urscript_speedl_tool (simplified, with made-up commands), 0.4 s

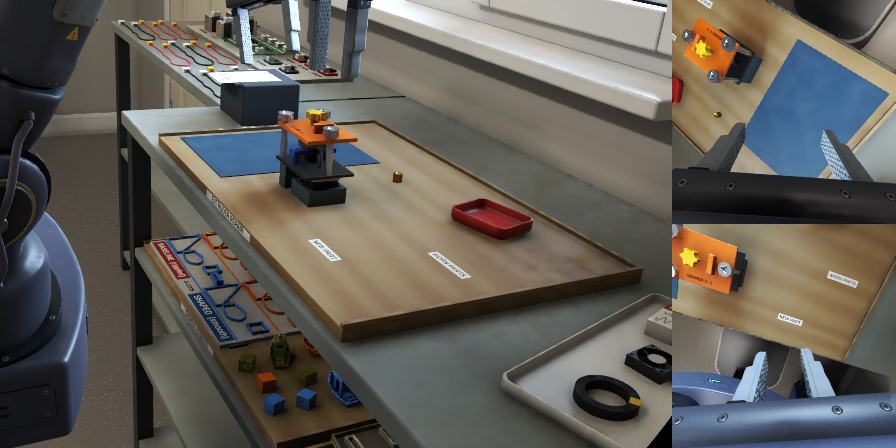R 12 175 866, 0 100 -1, 77 0 -64, 35. L -82 235 1215, 18 91 -37, -77 36 52, 82. Camera 405, 3 39 92, 100 -8 0

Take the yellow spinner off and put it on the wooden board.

right: speedl(in_tool([0.130, -0.123, 0.036, 0.00, 0.00, -1.01]), a=5)
right: rq_move(180)
left: speedl(in_tool([0.054, -0.066, 0.110, 0.79, 0.73, -1.14]), a=5)
left: rq_move(65)
